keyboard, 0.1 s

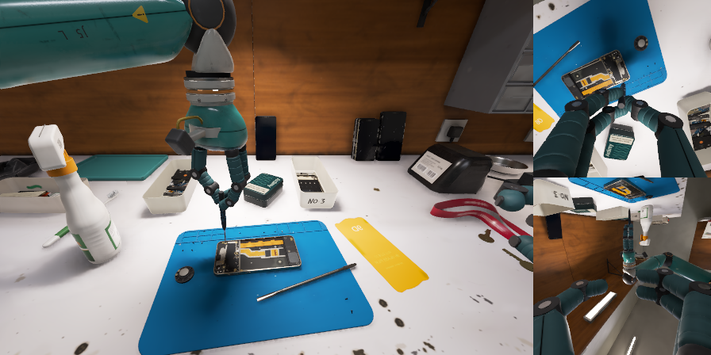R 220 115 142, -87 0 49, -49 1 -87, 33, tips 0 -26 130, 12 25 131, -12 24 131. L -72 183 271, -1 100 1, -94 -1 35, 0, tips 0 9 145, 12 -7 147, -12 2 144. Base. Head -1 29. Camera 1047, 0 48 88, 100 0 0

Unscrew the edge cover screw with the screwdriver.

L> f1 w1 q8
